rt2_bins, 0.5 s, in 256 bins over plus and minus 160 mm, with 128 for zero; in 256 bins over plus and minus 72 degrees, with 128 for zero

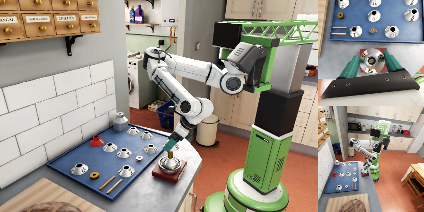R 661 -5 152, 37 -41 -84, -74 -67 0, 72. Base. Camera 1120 692 689, -46 -79 -40, -87 50 1

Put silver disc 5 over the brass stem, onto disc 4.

0 129 128 121 128 128 128 72 128 128 128
